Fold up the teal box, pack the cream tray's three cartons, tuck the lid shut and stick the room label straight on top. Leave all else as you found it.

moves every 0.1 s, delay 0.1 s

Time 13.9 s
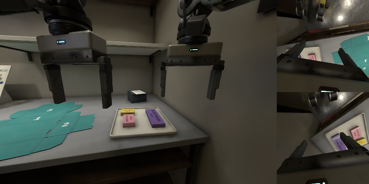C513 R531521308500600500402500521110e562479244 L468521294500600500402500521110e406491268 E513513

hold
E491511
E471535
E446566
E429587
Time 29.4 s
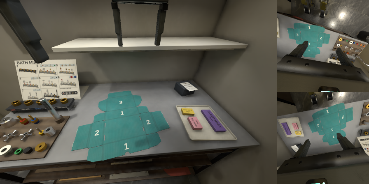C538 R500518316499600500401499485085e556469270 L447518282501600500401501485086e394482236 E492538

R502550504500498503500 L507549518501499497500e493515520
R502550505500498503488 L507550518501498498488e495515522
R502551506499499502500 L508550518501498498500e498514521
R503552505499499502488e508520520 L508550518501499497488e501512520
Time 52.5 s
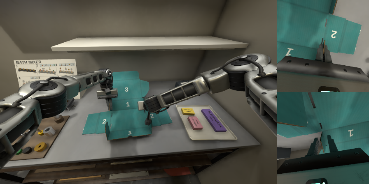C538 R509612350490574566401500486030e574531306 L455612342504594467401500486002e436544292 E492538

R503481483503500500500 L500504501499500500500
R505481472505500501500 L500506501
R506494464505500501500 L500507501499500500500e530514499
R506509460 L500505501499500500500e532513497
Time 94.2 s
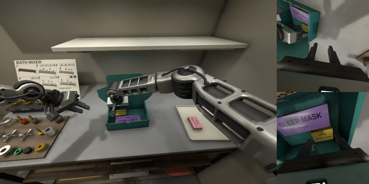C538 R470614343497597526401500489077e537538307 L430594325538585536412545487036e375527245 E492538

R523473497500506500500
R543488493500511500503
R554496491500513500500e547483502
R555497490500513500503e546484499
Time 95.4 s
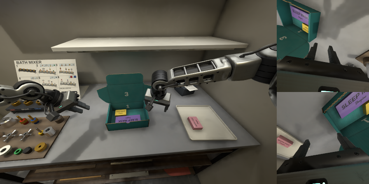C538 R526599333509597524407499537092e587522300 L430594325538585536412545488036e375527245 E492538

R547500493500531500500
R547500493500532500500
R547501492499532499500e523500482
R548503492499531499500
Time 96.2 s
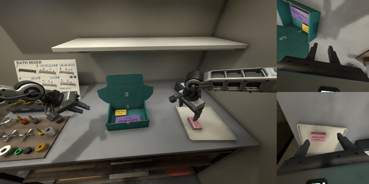C538 R568601326524597508470500595092e611526282 L430594325538585536412545488036e375527246 E492538

R532504495500517499500
R511501498
hold
hold
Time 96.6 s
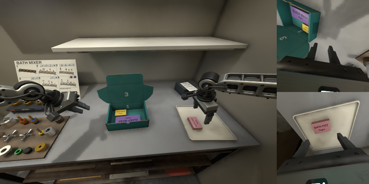C538 R582602324526597501496500600092e616529274 L430594325538585536412545487036e375527245 E492538

R500500500
hold
R500509500
R499525500500501500500
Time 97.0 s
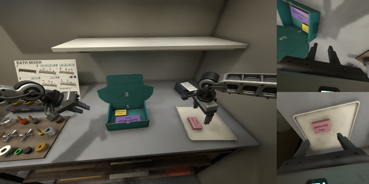C538 R582603324526597501495500600092e616529274 L430594325538585536412545487036e375527246 E492538

R498535500500502500500e493506511
R499534500e493506511
R499528500e495509508
R500524499e498513504
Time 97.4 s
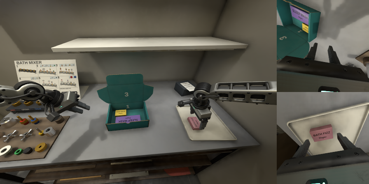C538 R582616324526596501497500600092e614532278 L430595325538585536412545487036e375527245 E492538

R500517500
R500508500
hold
hold
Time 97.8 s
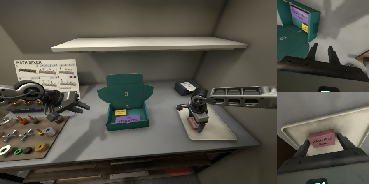C538 R582622324526597501497500600092e613535279 L430594325538585536412545488036e375527245 E492538

R500500500500500500497
hold
R500500500500500500497
R500500500500500500497
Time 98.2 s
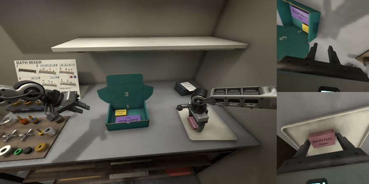C538 R582622324526597501497500600087e613535279 L430594325538585536412545487036e375527245 E492538

R500500500500500500497
R500500500500500500497
R500500500500500500497
R500500500500500500497
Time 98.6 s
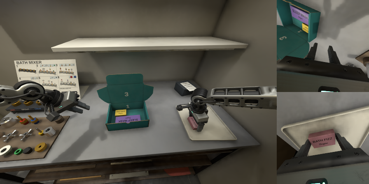C538 R582622324526597501497500600081e613535279 L430594325538585536412545487036e375527245 E492538

R500500500500500500497
R500500500500500500497
R500500500500500500497
R500500500500500500497
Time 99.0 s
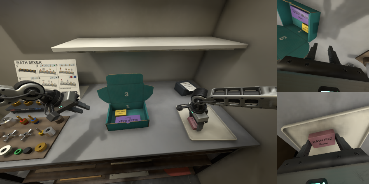C538 R582622324526597501497500600075e613535279 L430594325538585536412545487036e375527245 E492538

R500500500500500500497
hold
R500500500500500500497
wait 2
R499477500500500500497
R495456501500499500500
R483454503500489500500
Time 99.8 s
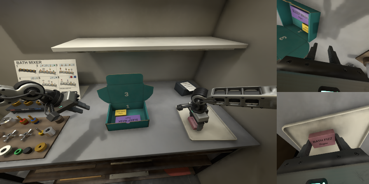C538 R582619324526597501497500600074e614534278 L430594325538585535412545487036e375527245 E492538

R472466505500478500500
R462477508500471500500
R456483508500469500500
R454487508500468500500e481489521
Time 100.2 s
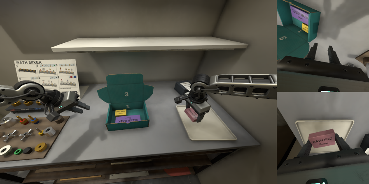C538 R571603326525597508470500596074e613529280 L430594325538585536412545487036e375527245 E492538

R454489509500467500500
R456492508499467500500
R457495507500467500500
R459498507500467500500
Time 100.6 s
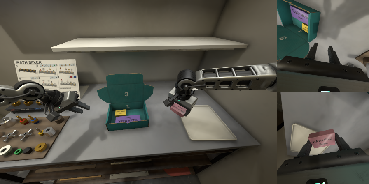C538 R552598329518597518429500571074e604525289 L430594325538585535412545487036e375527245 E492538

R458500507500467500500
R458501508500468501500
R458501509500470501500e476497515
R454501512500477500500
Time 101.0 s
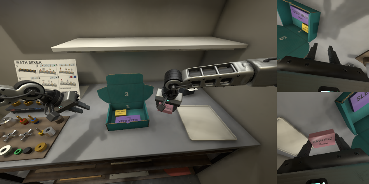C538 R534598332508597525404500529074e595525296 L430594325538585536412545487036e375527245 E492538

R449503515500484500500
R446504518500488500500
R447505519500489500500
R447504519500489501500
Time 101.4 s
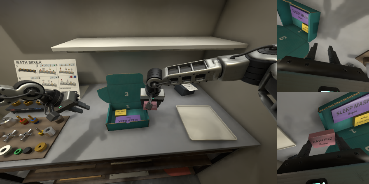C538 R513599338501597525400500502074e578525304 L430594325538585536412545487036e375527245 E492538

R451504517501490501500
R469503511501494500500
R489501504
hold
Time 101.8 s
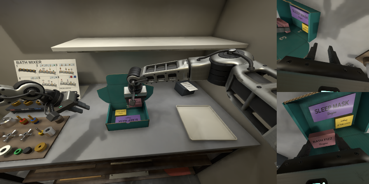C538 R493601345497597526401500488074e561529308 L430594325538585536412545487036e375527245 E492538

R501499500500500501500
hold
hold
R501518500
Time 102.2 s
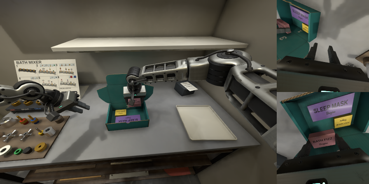C538 R493601345497597526401500488074e561529308 L430594325538585536412545488036e375527245 E492538

R501535500
R500543500
R500538500
R500529499
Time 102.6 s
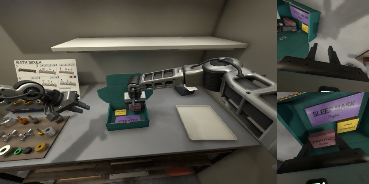C538 R493612345497597525401500488074e559535308 L430594325538585535412545487036e375527245 E492538

R500518500500500500508
R500509500
hold
R500500500
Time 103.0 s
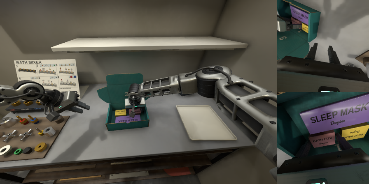C538 R493621345497597525401500488082e557540308 L430594325538585536412545487036e375527245 E492538

hold
hold
R500478500 L504494503496489500500
R501458500500501500497e508473501 L508488506491478499500
R505451499500505501500 L510484507489473499500
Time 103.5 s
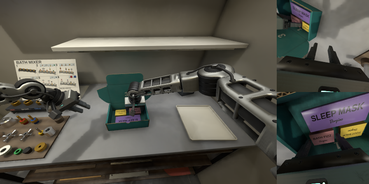C538 R493616345497597526401500488082e558539308 L431592326535587536414545477036e375526246 E492538

R510459497498510502493 L509485506489472499500
R513468496497519504500 L509486506490472498500
R514475496496526505493 L510485506490472498500e516481518
R516479496496529506500 L510485506489472499500
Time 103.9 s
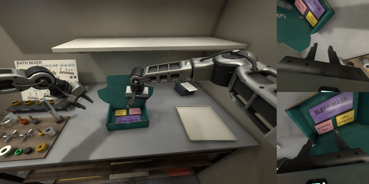C538 R497600344497597524401495509067e564529308 L435587329523591534432540438036e380520254 E492538

R518479495496530506494 L510485506489472499500
R519479495496530506500 L510485506489472498500
R518479495495529506493e518489494 L510485505489472498500
R518480495495529506500e518488493 L510485505489472499500
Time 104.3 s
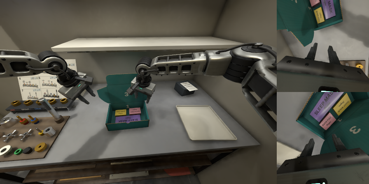C538 R505590342498598519415489551054e571525306 L439580331512596525465528411036e388512262 E492538

R519480495496529506493 L510486506490473499500
R519480495496530506500 L509487508490474499500
R518479495496530506494 L507489513491476499500
R516480496495529506500 L503493528494485499500
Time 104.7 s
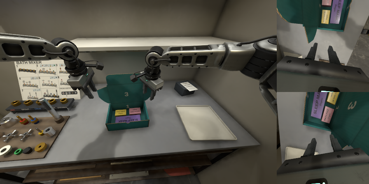C538 R513582340496599514446486583040e579521303 L443574334506599514503514401036e397507269 E492538

R515482500495528506496 L499496539
R513484510496525505500 L498499528e518504514
R510486520497520503500
R503490533499511502500 L500499501
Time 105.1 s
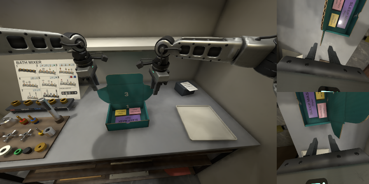C538 R519574342492599510482489598036e585518299 L443572346506599510512509401036e406508277 E492538

R497496542
R497501530500500500500
R499501511
hold
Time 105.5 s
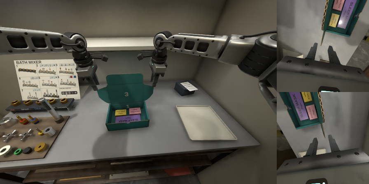C538 R519572355492599509489490599036e579519302 L444572346506599511511510401036e407508277 E492538

hold
R499509503497500495500 L501509503496500504500
R498518505494500490500 L502518505492499508500
R498526504494501487500 L503526505491499511500
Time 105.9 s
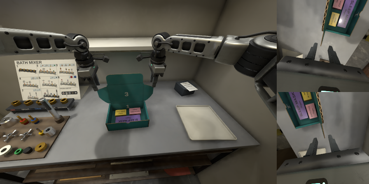C538 R518575356496600507488493599036e576520304 L444574347502600507511507401036e408508279 E492538

R499527501496501488500 L501526502493500511500
R499517499498500492500 L501517500496500507500
hold
hold
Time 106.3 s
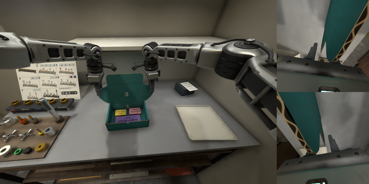C538 R518583356511599501488500599036e566523307 L444583348490599498512499401036e419514285 E492538

R501499500500500500464 L500500499501500500464
L500500500
R500500501 L500500500500500500500
hold
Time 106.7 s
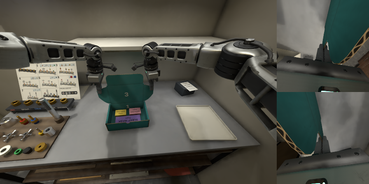C538 R518583356511599501488500599002e565523307 L444583348490599499512500401002e418513285 E492538

R500500499500501501500 L500500500500499500500
R500500497501507501500 L500500497500493500500
R500500494501514500500 L501500494500486500500
R500500493500518500500e501495499 L502500492500482500500
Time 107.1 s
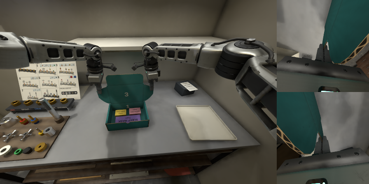C538 R518583355511599501495500600002e566523307 L444583347490599498518500402002e418513285 E492538

R500500492500518500500 L503500492500481500500
R499500492501518500500 L503500492500481500500
R499500492501518500500 L504500492500481500500
R498501493501518501500 L504500492501482500500
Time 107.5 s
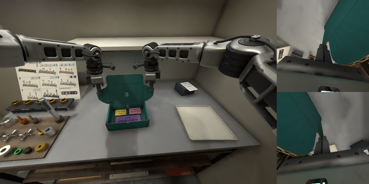C538 R518583352510599499522499598002e567521306 L445583344491599497545501410002e417512284 E492538

R498501493501518501500 L505500492501482500500
R497501492502518501500 L505500492501481500500
R497501492502518501500 L506501493501481499500e500492497
R496501493502518501500 L506501493501482499500e500493497
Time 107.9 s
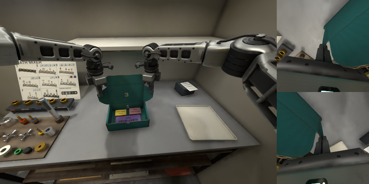C538 R517583349509600498546497589002e569520306 L447583340492600496567503426002e416510283 E492538

R496501493502518501500 L507501493502482499500e497498498
R495501493502518501500 L507501493502481499500e493502498
R495501493502518502500 L507501493502481499500e494501498
R495502493503518502500 L508501494502482499500
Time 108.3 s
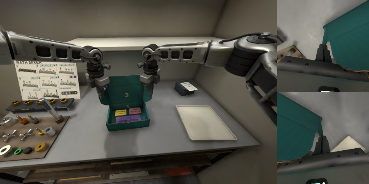C538 R515584345507600499568496573002e570520305 L450584337494600497585504447002e415508282 E492538

R495502493503518502500 L508501494503482499500
R494502494503518502500 L508502494503482498500
R494502494503518502500 L508502495503482498500
R494502494503518503500 L509502496503482498500
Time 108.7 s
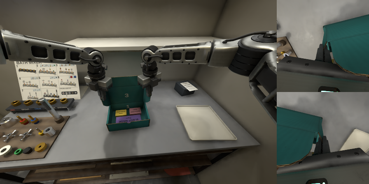C538 R513584343504600502585496553002e572519305 L453584335496600501596504471002e414507280 E492538

R494502494503518503500 L509502496504482498500
R494502495504518503500 L509502496504482498500
R493502495504517503500 L509502496504482497500e496500498
R493502496504517504500 L509502497504482497500e495502498
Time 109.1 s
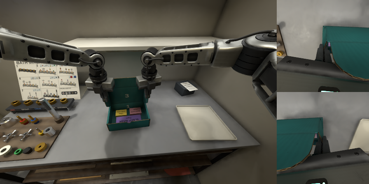C538 R511585340501600506596498528002e573518304 L457585333497600506600503498002e414504279 E492538

R493503496504517504500 L509503497505482497500
R493503496504518504500 L509502497505483497500
R494503496505517504500 L508503497506484497500
R497507494510510504500 L505507495511490499500e497493495
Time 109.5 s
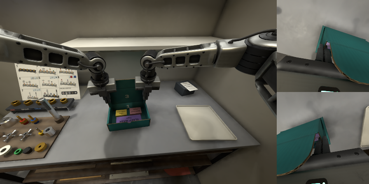C538 R508586338497599512600503503002e574518304 L460586332499599513597498525002e413503279 E492538

R500510490516503503500 L503510491516496501500e493495494
R501513488518500502500e509494495 L502513488518499502500e493498495
R501514489518500502500e505496497 L501514489518500502500e494503498
R501515491518500502500 L501515490518500502500e495510503
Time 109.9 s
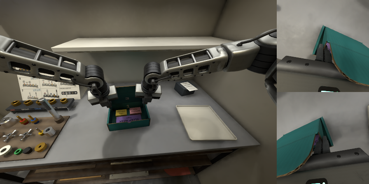C538 R508591334493594535600508499002e578516302 L461590328496593535595493529002e411501276 E492538

R502515492518501502500 L501515491518500502500e495520507
R501516493518501502500 L501516493518500502500e493527509
R501515494518500502500 L501516494518500502500e495533511
R500513496516500502500 L501514496515500501500e499530510
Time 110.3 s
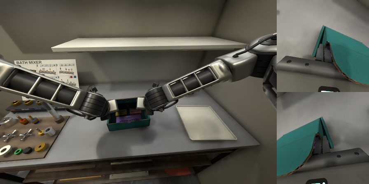C538 R508597331490580559599511501002e578519303 L462597324493580559596489526002e409508279 E492538

R500511497513500502500 L502512498512500501500e499528508
R500508499510500502500 L501509499510500501500e499525506
R499506499507500501500 L501507499507500501500e498521504
R499503500504500500500 L500504499
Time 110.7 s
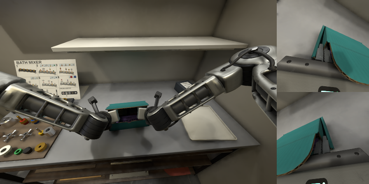C538 R509602329488568572599514504002e575526305 L462601323491568573596486524002e408520282 E492538

L500502500501500500500
hold
hold
R499499500500500500512
hold
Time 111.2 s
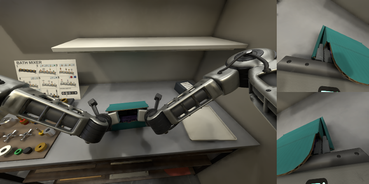C538 R508603329488567573599514504002e574528305 L462602323491567574596486524002e408524283 E492538

hold
R500500501
R502494494
R504483481
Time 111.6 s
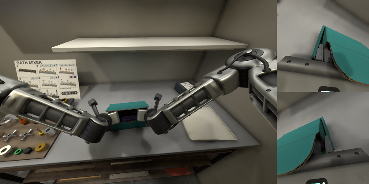C538 R508602329488567573599514504015e574528305 L462602323491567574596486524002e408523283 E492538

R509479477495499505505
R517486485487497515500e556488474 L500500500500500500500
R521492494481495522505e578493457
R521493496478495524500e578507446
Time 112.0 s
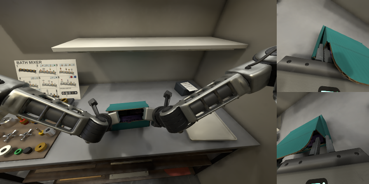C538 R514595322476573564596528504024e586524300 L462602323491567574596486524002e408523283 E492538

R513491497478495525500e563513447
R504492497479495525500e540511459
R498493498481495524505e522508473
R497494498484496520500e513506483
